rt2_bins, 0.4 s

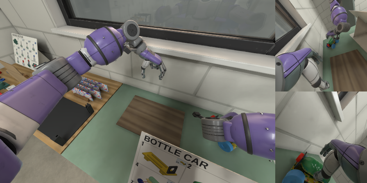R 460 -339 109, 23 -43 -87, 55 -69 48, 63, tips 14 8 124, 21 86 126, 4 86 126, -13 86 122. L 555 53 258, -1 -3 -100, -16 99 -3, 68, tips 15 -5 124, 24 -89 126, 6 -88 125, -10 -40 66. Base. Camera 133 20 565, 69 18 -71, 25 -97 0

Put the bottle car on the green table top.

0 128 83 183 128 128 130 88 128 128 128 128 128 128 128 128 128 128 128 128 128 128 128 128 128 128 74 128 128 128 128 128 128 128 128 128 128 128 128 128 128 128
